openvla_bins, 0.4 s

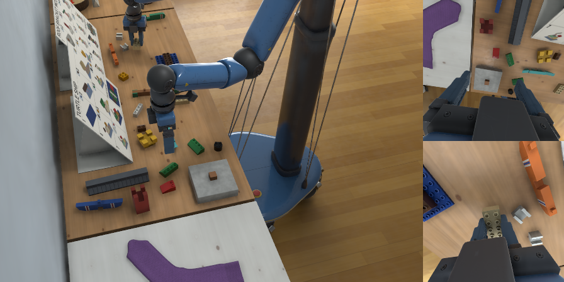R -335 -445 2074, -2 69 73, -100 -4 1, 30. L -137 -11 1376, -2 69 73, -26 -71 66, 94. Base. Camera 1258, 2 -69 -73

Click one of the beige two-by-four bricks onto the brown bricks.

159 130 90 128 170 172 4 128 128 128 128 128 128 255 128 128 128
